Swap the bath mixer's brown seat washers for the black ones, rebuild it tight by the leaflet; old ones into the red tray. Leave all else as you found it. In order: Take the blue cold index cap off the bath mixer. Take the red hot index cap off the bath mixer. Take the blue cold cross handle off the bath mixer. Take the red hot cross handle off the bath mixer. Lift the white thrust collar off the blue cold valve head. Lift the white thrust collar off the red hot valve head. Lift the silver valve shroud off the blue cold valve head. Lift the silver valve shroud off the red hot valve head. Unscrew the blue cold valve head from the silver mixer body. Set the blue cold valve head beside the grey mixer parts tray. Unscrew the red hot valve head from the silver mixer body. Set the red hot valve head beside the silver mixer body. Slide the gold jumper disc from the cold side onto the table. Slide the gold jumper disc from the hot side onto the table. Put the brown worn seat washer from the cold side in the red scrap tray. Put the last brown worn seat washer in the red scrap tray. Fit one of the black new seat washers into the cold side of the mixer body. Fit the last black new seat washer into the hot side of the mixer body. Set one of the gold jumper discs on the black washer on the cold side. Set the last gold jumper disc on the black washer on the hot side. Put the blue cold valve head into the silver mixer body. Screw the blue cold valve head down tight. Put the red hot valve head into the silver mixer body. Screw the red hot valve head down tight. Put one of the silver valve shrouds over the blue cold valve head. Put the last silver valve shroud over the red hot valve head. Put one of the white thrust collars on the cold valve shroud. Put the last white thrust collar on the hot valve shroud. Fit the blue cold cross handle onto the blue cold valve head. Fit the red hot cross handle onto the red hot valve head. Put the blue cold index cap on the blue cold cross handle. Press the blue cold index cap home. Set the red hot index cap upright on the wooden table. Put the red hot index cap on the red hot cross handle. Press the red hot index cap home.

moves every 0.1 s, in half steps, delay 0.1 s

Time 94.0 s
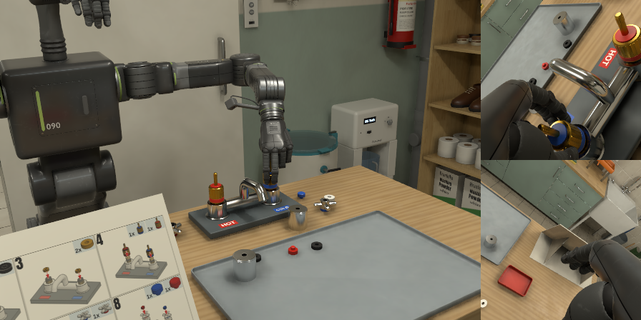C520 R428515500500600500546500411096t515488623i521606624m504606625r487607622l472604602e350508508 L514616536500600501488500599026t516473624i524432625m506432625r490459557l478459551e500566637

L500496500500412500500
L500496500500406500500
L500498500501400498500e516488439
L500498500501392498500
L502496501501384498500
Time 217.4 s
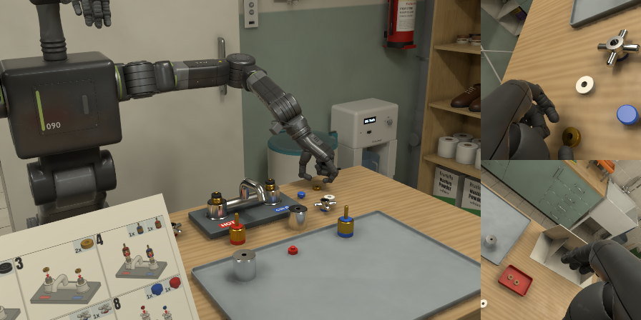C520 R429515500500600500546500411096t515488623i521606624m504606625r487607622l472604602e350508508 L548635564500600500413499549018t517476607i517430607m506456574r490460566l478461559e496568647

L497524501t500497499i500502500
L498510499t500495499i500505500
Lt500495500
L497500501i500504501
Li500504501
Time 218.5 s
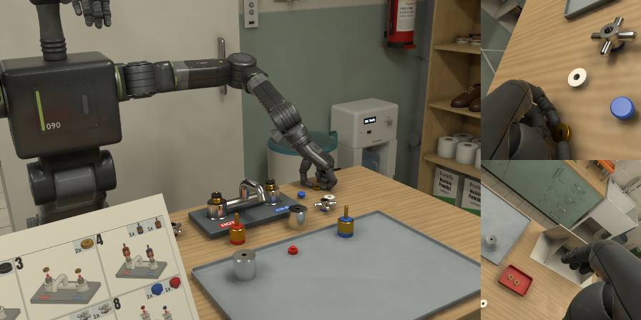C520 R429515500500600500546500411096t515488623i521606624m504606625r487607622l472604602e350508508 L548639564500600500413500549010t517471605i518436606m507456572r490460564l479460557e497568646

L498480499i501505499m500500497r500500497l500500498
L498478499m500500497r500500497l500500498
L498476499t501496499m500500497r500500497l500499498
L497478501m500500497l500499498
L498484499m500500497r500499498l500499498
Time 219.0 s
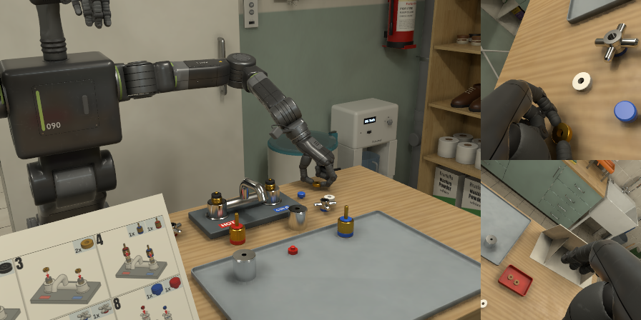C520 R429515500500600500546500411096t515488623i521606624m504606625r487607622l472604602e350508508 L548636564500600500413500549009t517470606i518436607m507456567r490460559l479460554e496568647

hold
Lm500499498r499499498l500499498
hold
hold
L488492492500502500500r500498499
L475484484500506500500
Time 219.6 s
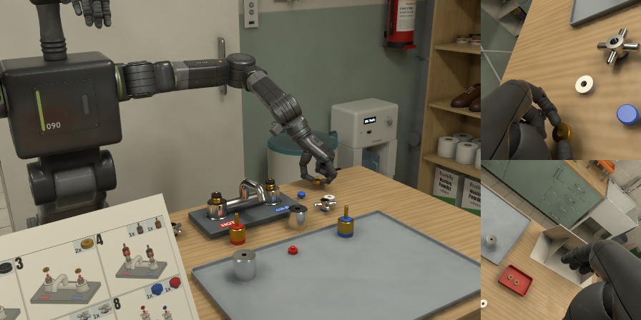C520 R429515500500600500546500411096t515488623i521606624m504606625r487607622l472604602e350508508 L548634564500600500413500549009t518470606i518436607m507455563r490459556l478458551e496568647

L456472469500510500500
L442464457500514500500
L431456445500518500500
L424454441500520500500
L421452439500522500500
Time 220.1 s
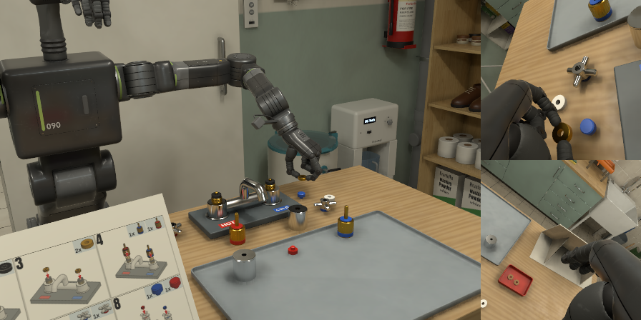C520 R429515500500600500546500411096t515488623i521606624m504606625r487607622l472604602e350508508 L535626553500600500419500559009t518470606i518436607m507455563r490457556l478458551e497567645

L421454441500522500500
L426456445500520500500
L435460450500518500500
L450468463500514500500e510484473
L466480475500510500500e507486483
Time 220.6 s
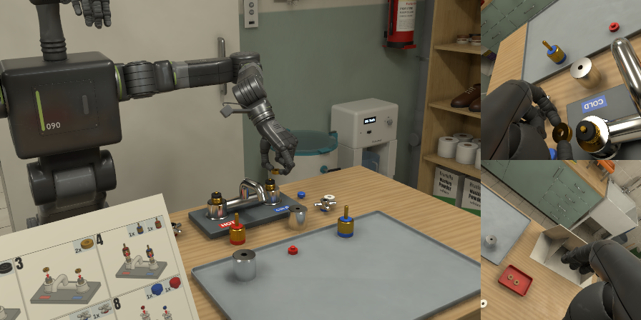C520 R429515500500600500546500411096t515488623i521606624m504606625r487607622l472604602e350508508 L517616539500600500431500572009t518470606i518436607m507455563r490457556l478458551e500565637

L482488488e504492491
Le503500499
hold
hold
hold
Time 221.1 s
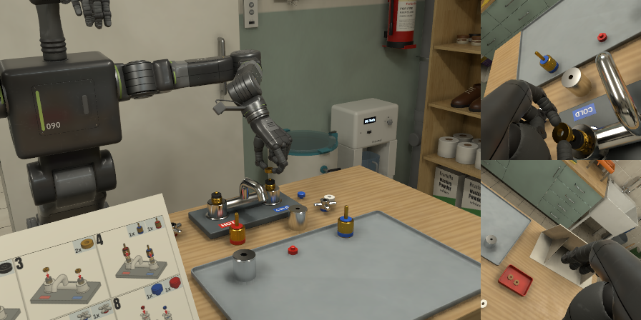C520 R429515500500600500546500411096t515488623i521606624m504606625r487607622l472604602e350508508 L515614537500600500433500574009t518470606i518436607m507455563r490457556l478458551e501563634

L500506500
L500516500
L499522502
L497520501499500502500
L497516501
L499510502500500500500
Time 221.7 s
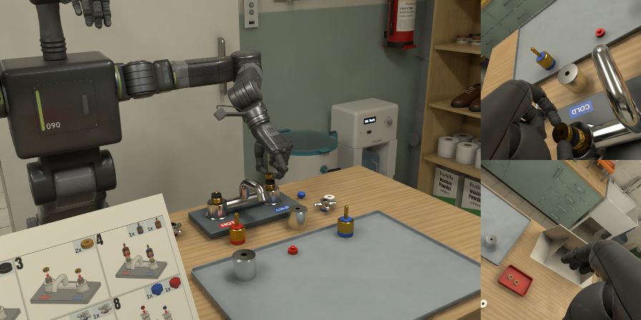C520 R429515500500600500546500411096t515488623i521606624m504606625r487607622l472604602e350508508 L515618536500600500433500574009t518470606i518436607m507455563r490457556l478458551e501563634

L499504502
hold
hold
hold
Lt499498499i500503499
L497496501500498500500t499500500i500501500
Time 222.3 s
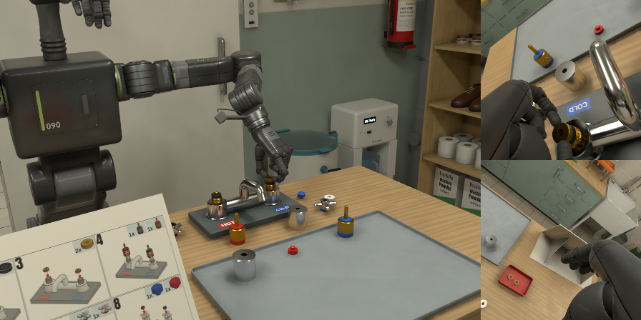C520 R429515500500600500546500411096t515488623i521606624m504606625r487607622l472604602e350508508 L515620537500600500433500574009t518470606i518436607m507455563r490457556l478458551e501564634

Lt500501500i500499500
Lt500502500i500498500
L498484499t500503500i500498499
L497466498t500503500i500497499
L492440497500502500500t499505500i499495500m500501504r500502504l500501503
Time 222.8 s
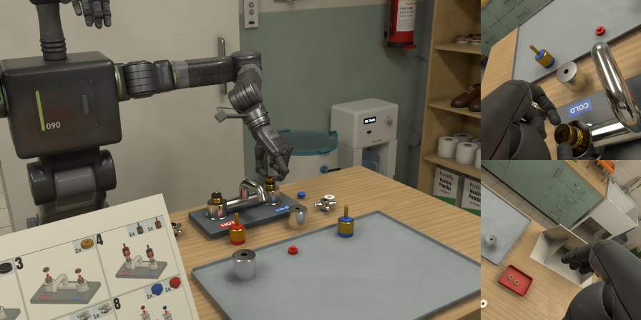C520 R429515500500600500546500411096t515488623i521606624m504606625r487607622l472604602e350508508 L515618537500600500433500574014t518473607i518434607m507455563r490457556l478458551e501564634

L485426497500504500500t499502500i499497501m500502507
L469432489500508500500t499501500m500502507r500502507l501502506
L448456480500514500500m500500506l500501503
L423486471501520498500m500499504r500500504l500500503e503482473
L406510465501526498500r500500502l500500502e504480464
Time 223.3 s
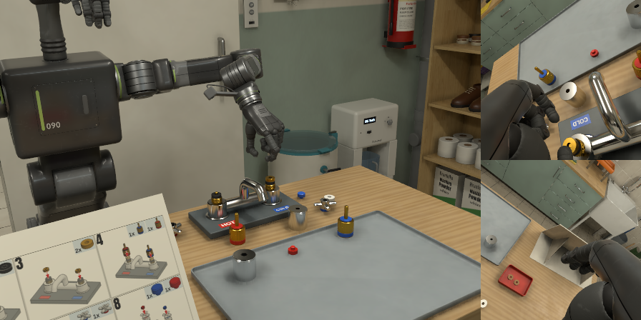C520 R429515500500600500546500411096t515488623i521606624m504606625r487607622l472604602e350508508 L507604534500600500438500579017t517476607i517430608m507457572r490460563l478460556e502561632

L398522459500528500500r500500502
L395528460499528502500m500500501r500500502
L395528460499528502500l501500501
L398528462500528500500
L394528461500530500500e500488423
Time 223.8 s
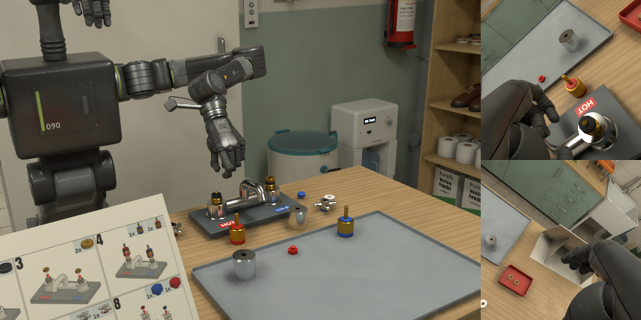C520 R429515500500600500546500411096t515488623i521606624m504606625r487607622l472604602e350508508 L482611523500600500459500591018t517476607i517430608m507456574r490459566l479460559e504557620

L397528461500528500500l500501501e498486420
L397528461499528502500e492492418
L395530463499528502500e488498413
L397526461500528500500
L397528461500528500500
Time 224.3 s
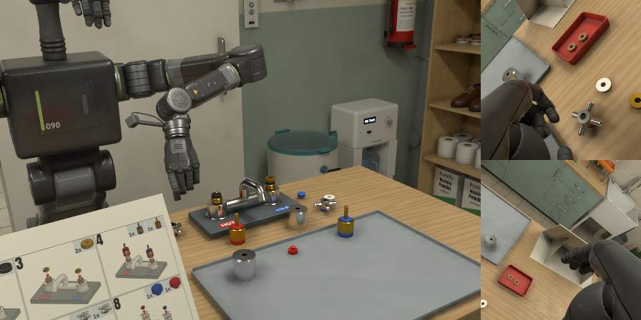C520 R429515500500600500546500411096t515488623i521606624m504606625r487607622l472604602e350508508 L455619512500600500484500599018t517476607i517430608m507456574r490459566l479461560e503555598

L404530464499526502500
L417532470499522502500
L441530480498516499500e478514445
L466526490498510499500
L486516496
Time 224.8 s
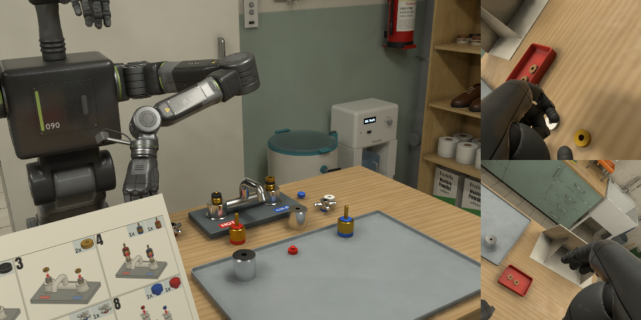C520 R429516499500600500546500411096t515488623i521606624m504606625r487607622l472604602e350508509 L435627504500600500503500600018t517476607i517430608m507456574r490459566l479461560e497558577

hold
hold
hold
hold
L499510502
L499522502
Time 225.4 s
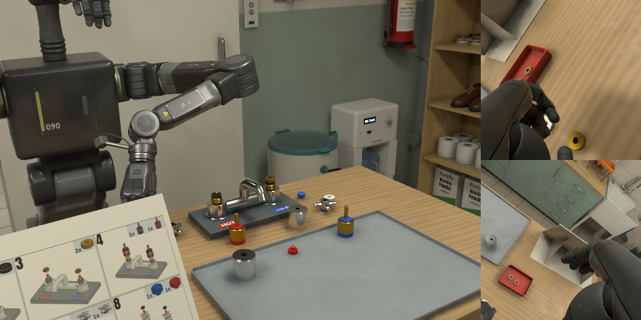C520 R429515500500600500546500411096t515488623i521606624m504606625r487607622l472604602e351508509 L435629504500600500504500600018t517476607i517430608m507456574r490459566l479461560e496559575

L499538502
L500544500
L499538502
L497524501t501497500i501503500
L497510501500498500500t501495500i501505500
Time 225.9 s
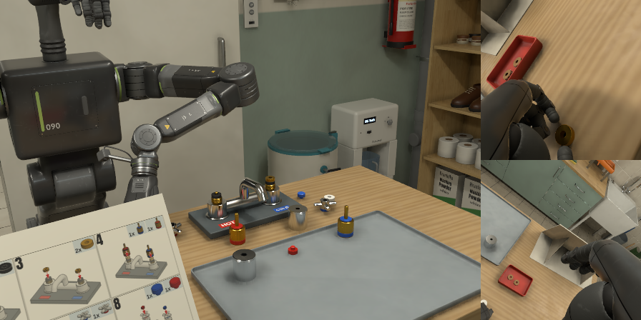C520 R429516500500600500546500411096t515488623i521606624m504606625r487607622l472604602e351508509 L435638504500600500504500600018t517476607i517430608m507456574r490459566l479461560e496566574

L497502501i501505500
Li500505501
Lt500498500i500505501
Lt500502500i500501500
Lt500500499i500502499m500500499r500500499l500500499
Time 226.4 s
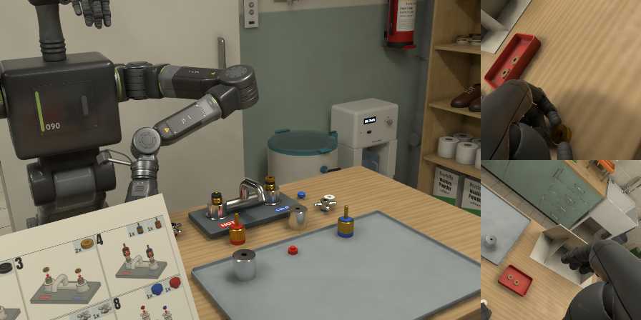C520 R429515500500600500546500411096t515488623i521606624m504606625r487607622l472604602e351508509 L435639503500600500503500600010t517472607i518437608m507456574r490459566l479461560e496567574

Lt500497498i500503498m500500497r500500497l501500497
hold
L498494503t501496499i501504499m500500497r500500497l501499497
L499488502t500496499i501505499m500500497r500500497l501499497e500488500
L497482501m500500497r500500497e500484500
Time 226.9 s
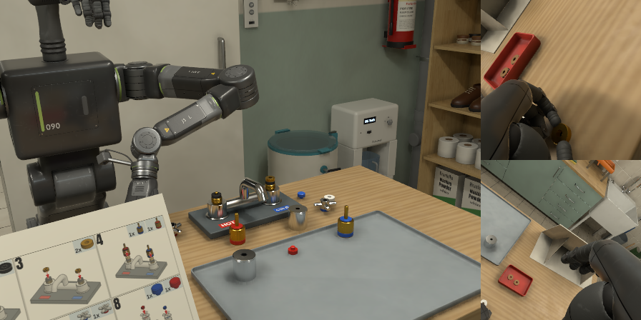C520 R429516500500600500546500411096t515488623i521606624m504606625r487607622l472604602e351508509 L435639504500600500503500600009t518471606i518437607m507456570r490460562l479461556e496567574

L497480501m500500497r500500497l500500498e498484499
L497478501m500500497r500500497l500500498
L499478502
Lm500500497r500499498l500499498
hold
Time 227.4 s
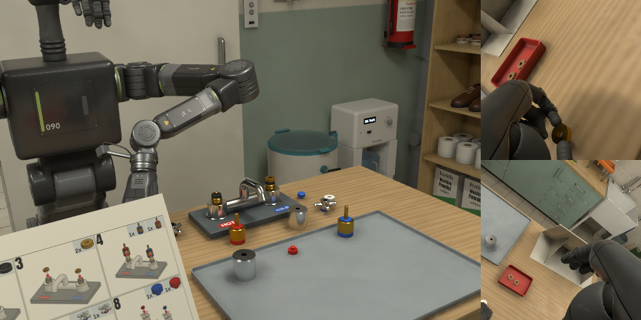C520 R429516500500600500546500411096t515488623i521606624m504606625r487607622l472604602e351508509 L435634504500600500503500600009t518470607i518437608m507456566r490460558l479460553e496563574

hold
L512490503500496500500m500499498r499499499l500499499
L528484509500492500500
L553472518500484500500
L575464525500478500500r500499499
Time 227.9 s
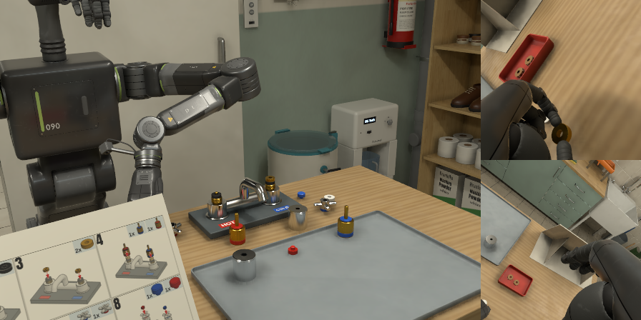C520 R429516499500600500546500411096t515488623i521606624m504606625r487607622l472604602e351508509 L439632505500600500499500600009t518470607i518437608m507455563r490458557l478458551e497562577

L591458529500474500500e527476582
L597456530500474500500e522474586
L600454530501472498500
L600454530501472498500
L596456529501474498500
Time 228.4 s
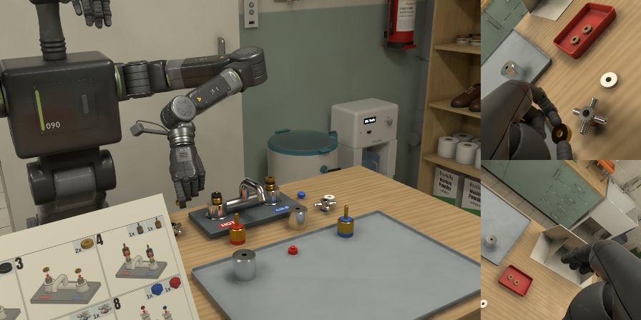C520 R429515500500600500546500411096t515488623i521606624m504606625r487607622l472604602e350507508 L464622513500600500476500597009t518470607i518437608m507455562r490458556l478458551e503557597

L585460527501476498500
L563468520501482498500
L540478512500488500500
L517488507
L505494503
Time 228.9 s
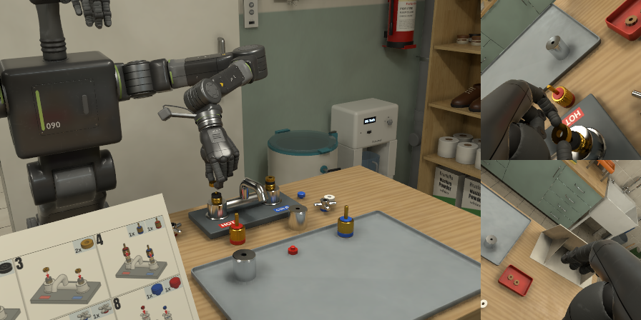C520 R429515500500600500546500411096t515488623i521606624m504606625r487607622l472604602e350508508 L481614518499600500460500592009t518470607i518437608m507455562r490458556l478458551e504557612

hold
hold
L498508499499500497500
L498518499
L497522501
L497518501
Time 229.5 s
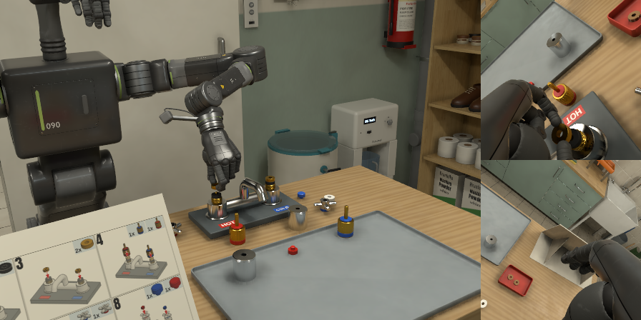C520 R429516500500600500546500411096t515488623i521606624m504606625r487607622l472604602e350508508 L482617518500600500460500592009t518470607i518437608m507455562r490457556l478458551e504558613

L497514501e501496498
L497510501e500496500
L497504501
hold
hold
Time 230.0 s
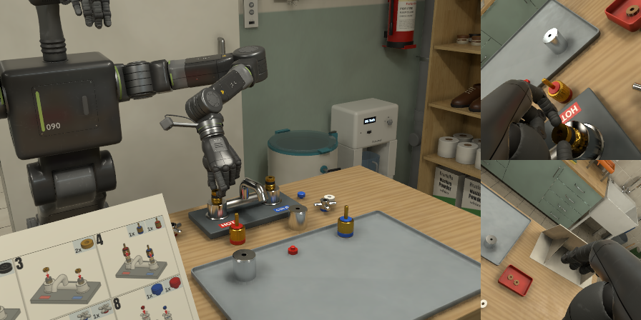C520 R429515500500600500546500411096t515488623i521606624m504606625r487607622l472604602e350508509 L482620518501600500460500592009t518470607i518437608m507455562r490458556l478458551e504558612

L497498501500498500500t500498499
Lt500499500i500502500
Lt500501500i500499500
L497494501t500502500
L497482501t500502500i500498500
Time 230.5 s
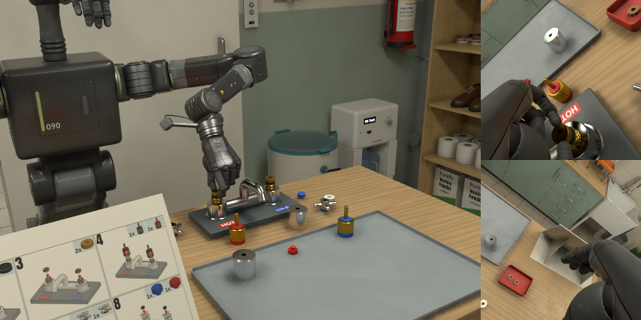C520 R429515500500600500546500411096t515488623i521606624m504606625r487607622l472604602e350508509 L482620518500600500460500591011t517471607i518436608m507455562r490458556l478458551e504558612

L499464502t500503500i500497500
L508442498501498498500t499505500i499494499m500500502r500501501l500501501
L520430494500494500500t499505500i499494500m500501506r500503503
L544442484500490500500i499496500m500502507r500502506l500501504
L570464477500486500500m500501507
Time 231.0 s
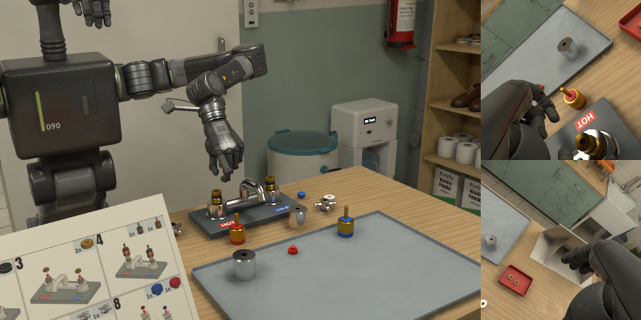C520 R429515500500600500546500411096t515488623i521606624m504606625r487607622l472604602e350508509 L485608517500600500457500590020t517477607i517429608m507456567r490460558l478459552e504555613

L592488469500482500500m500500505r500500503l501501506
L604504465500480500500m500499504r500500502e499496483
L607512465499478497500r500500502l501501504
L610512464499478497500r500500502
L606514466499478497500r500500502l500500501
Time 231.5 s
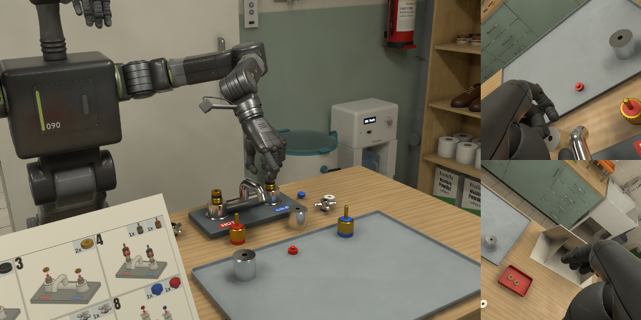C520 R429516500500600500546500411096t515488623i521606624m504606625r487607622l472604602e350508508 L511607509500600500442500582021t517478607i517428608m507456574r490460564l479461559e504554609

L607512465498478499500r500500502
L607512465498478499500
L607512465499478497500e489504440
L604512465499480497500e486508431
L595510469499482497500e482514429
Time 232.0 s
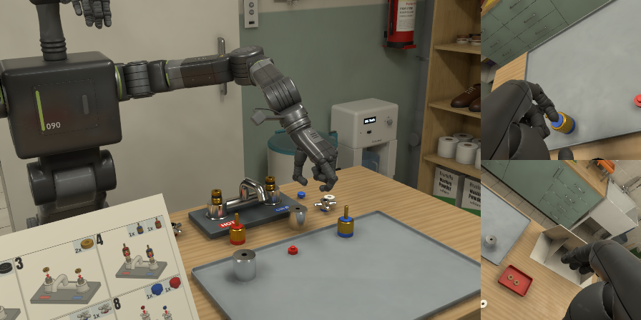C520 R429515500500600500546500411096t515488623i521606624m504606625r487607622l472604602e350508508 L539611501500600501428500569021t517478607i517428608m507456574r490460566l479461560e503556596

L570508477499486497500e482516443
L544504484499490497500
L519500493
L504498501498498499500
hold
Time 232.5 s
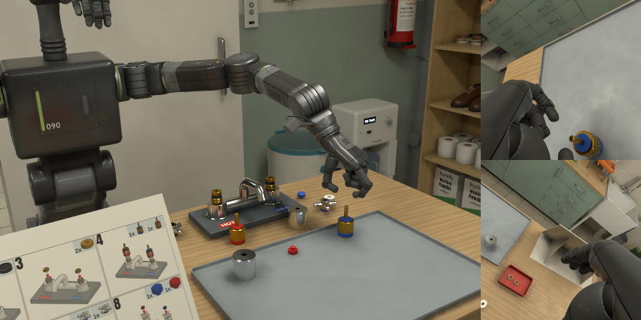C520 R429516499500600500546500411096t515488623i521606624m504606625r487607622l472604602e350508508 L553613496500600501422500563021t517478607i517428608m507456574r490460566l479461560e499559583

L497498501
hold
hold
Lt500500501i500499502m499500501
Lt501505508i500492510m499500512
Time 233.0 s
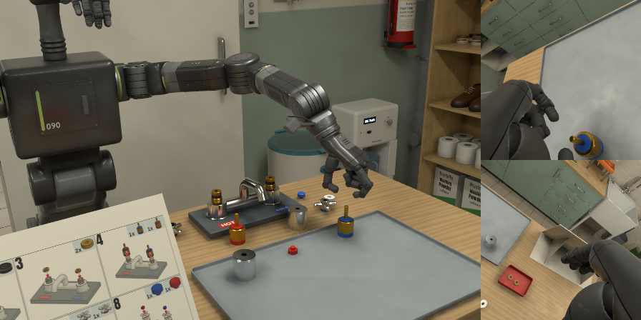C520 R429516500500600500546500411096t515488623i521606624m504606625r487607622l472604602e350508508 L553613496500600500422500562021t517478607i517428608m507456574r490460566l479461560e499559583

Lt502517516i501480516m498491532
Lt499527515i505472513m499462546
Lt500526507i505479505m501441536
Lt498515500i506492500m502456516
Lt498507498i503497499m502473501
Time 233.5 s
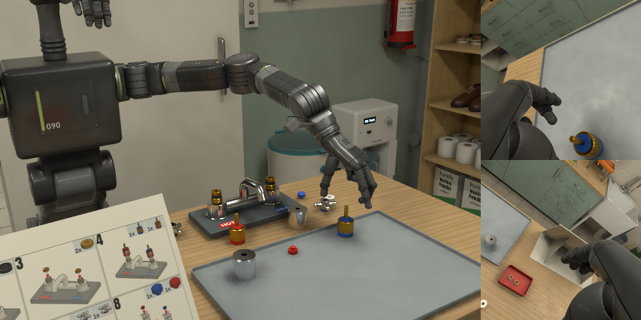C520 R429516500500600500546500411096t515488623i521606624m504606625r487607622l472604602e350508508 L553613496500600500422500562089t517508624i521397625m505410626r490460566l479461560e499559583

hold
hold
L497500501t500495501i501499500m500502500
L497506501t500487501i501506500m500509500
L499514502t500483501i500510500m500513500
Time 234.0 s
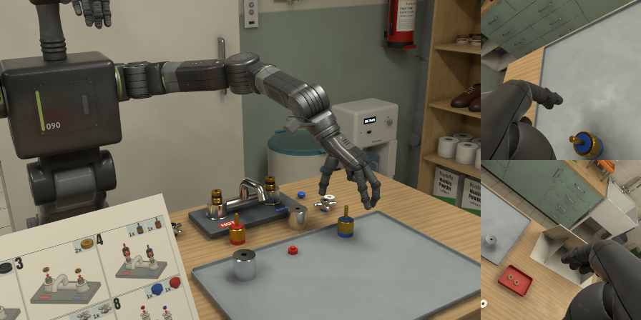C520 R429515500500600500546500411096t515488623i521606624m504606625r487607622l472604602e350508508 L553614496500600500422500562096t515509624i524398625m506396625r490460566l479461560e499559583

L499520502t500486500i500510499m500513500
L499528502t500487500i500510499m500513500
L499536502t500487500i500512500m500512500
L499538502t500494500i500513500m500512500
L497536501t500496500i500506500m500505500
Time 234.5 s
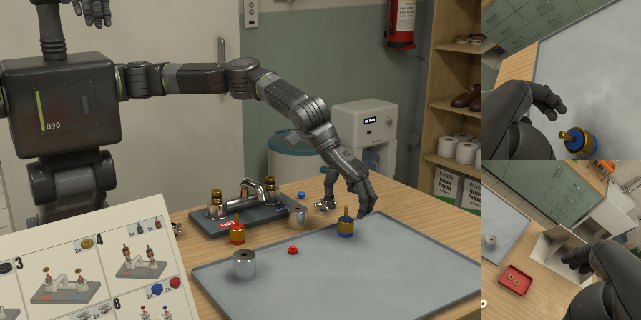C520 R429515500500600500546500411096t515488623i521606624m504606625r487607622l472604602e350508508 L554622496500600500422500562053t515485624i524417625m506417625r490460566l479461560e499562582

L497530501t500497500i500505500m500505500
L497526501t500501500i500500501m500501500
L497516501t500494500i500504500m500504500r500500499l500500499
L496510502t500499500i500502500m500502500r500499500l501500500
L497504501t500494500i500507500m500507500
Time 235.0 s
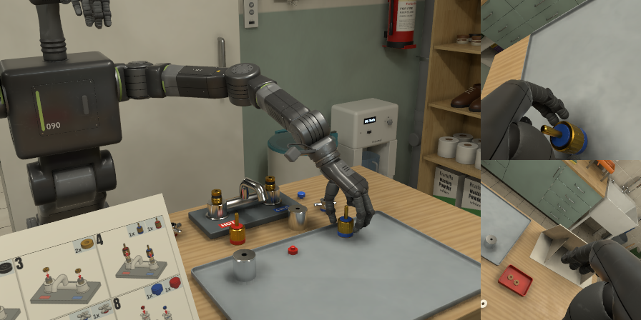C520 R429516500500600500546500411096t515488623i521606624m504606625r487607622l472604602e350508508 L554629496500600500422500562042t515481624i524424626m506424625r490460566l479461559e499566581

L497500501500498500500t500491500i500511500m500511500r500500501l500500501
L497496501t500489500i500513500m500512500
Lt500490500i500503500m500507500
Lt501491497i499505498m500503498r500500499l500500499
Lt502479493i498510496m499508495r500500497l501500497
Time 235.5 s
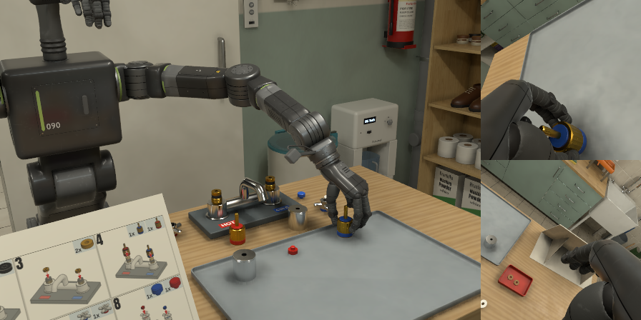C520 R429515500500600500546500411096t515488623i521606624m504606625r487607622l472604602e350508508 L554629496500600500421500562029t515476625i524432626m506433626r490460566l479461560e499567581

Lt503471489i498515495m499513494
Lr500500497l501500497
L497490501t502471490i498516495m500514495r500500497
L497484501t502472490r500500497l500500498
L496478502r500500497l500500498
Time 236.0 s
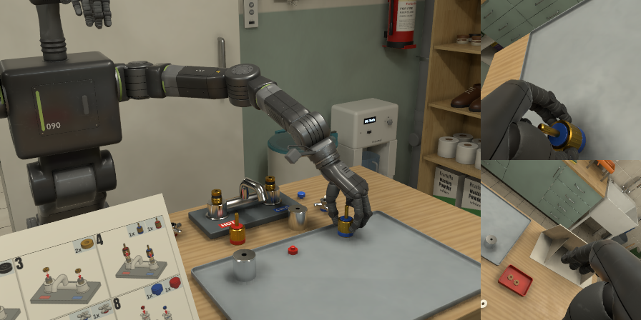C520 R429516500500600500546500411096t515488623i521606624m504606625r487607622l472604602e350508508 L554629496500600500421500562026t516474624i524433625m506433625r490460562l479461556e499567581

L496476502
L496474502r500499497l500499498e500486500
L497476501e498488499
L496482499e499492497
Lr500499498l500499498
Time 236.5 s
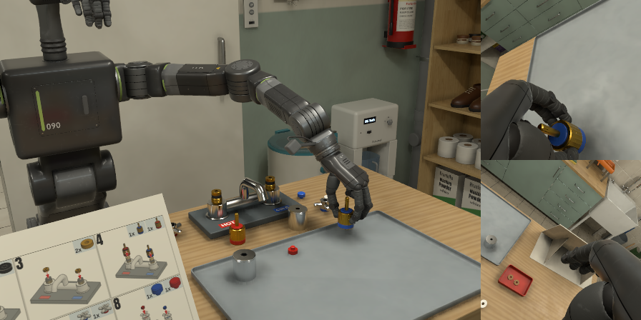C520 R429515500500600500546500411096t515488623i521606624m504606625r487607622l472604602e350508508 L554624496500600500421500562026t516474624i525433625m506433625r490459558l479460553e499564582

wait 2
Lr499498499l500499499
hold
L493492507
L485488516500502500500
L470482531500504500500
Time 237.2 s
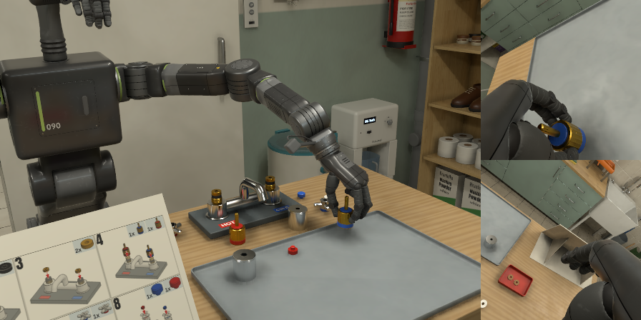C520 R429516500500600500546500411096t515488623i521606624m504606625r487607622l472604602e350508508 L553624497500600500421500562026t516474624i525433625m506433625r490457556l478458551e499563582

L452474548500506500500
L438466562500508500500
L430462571500508500500e516482599
L426462576499510502500e511484596
L425462575501510503500
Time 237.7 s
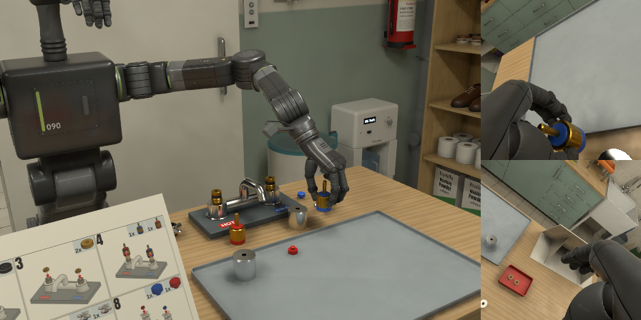C520 R429515500500600500547500411096t515488623i521606624m504606625r487607622l472604602e350508508 L541618509501600500425501566026t516474624i525433625m506433625r490457556l478458551e504559602

L425462575502510501500
L425462575502510501500
L428462573502510501500
L432464568502508501500
L444470556502506501500
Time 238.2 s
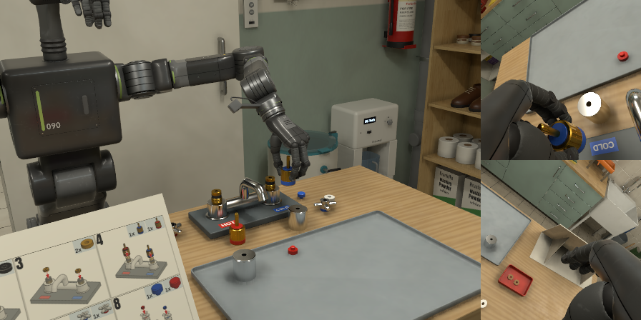C520 R429516500500600500546500411096t515488623i521606624m504606625r487607622l472604602e350508508 L522609527501600499431501572026t516474624i525433625m506433625r490457556l478458551e503559625

L460478539502506501500
L476486522
L489494510
hold
hold
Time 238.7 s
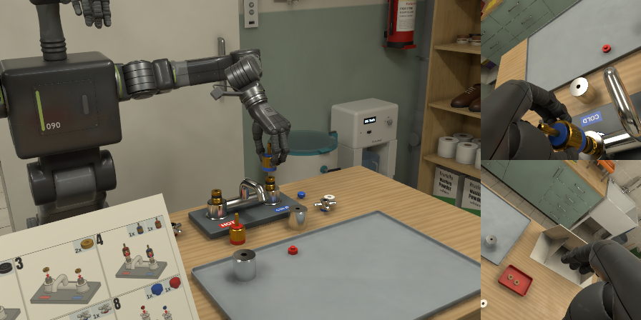C520 R429515500500600500546500411096t515488623i521606624m504606625r487607622l472604602e350508508 L514605536501600499433501575026t516474624i525433625m506433625r490457556l478458551e501561634

hold
L496508499
L496520499
L496532499
L498534499
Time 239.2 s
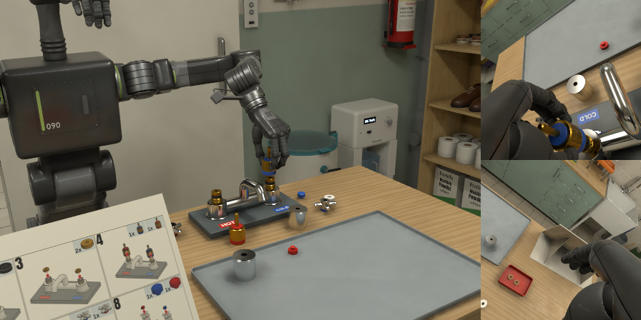C520 R429515500500600500546500411096t515488623i521606624m504606625r487607622l472604602e350508508 L513608536500600500433500575026t516474624i525433625m506433625r490457556l478458551e501562634

L497528501
L497518501
L497510501
L497508501
L497504501
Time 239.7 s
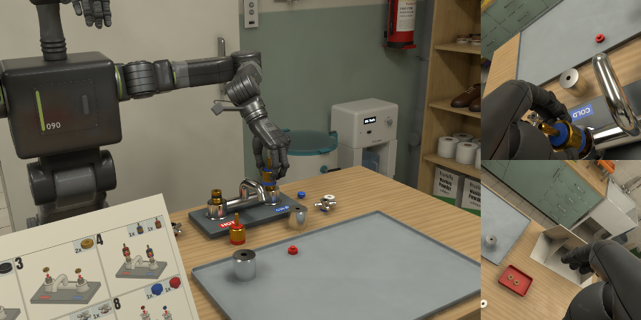C520 R429515500500600500546500411096t515488623i521606624m504606625r487607622l472604602e350508508 L514614536500600500433500575026t516474624i525433625m506433625r490457556l478458551e501563634

L496502502501500503500i497517495m500515494
L494498501
hold
hold
L494498501500536500500
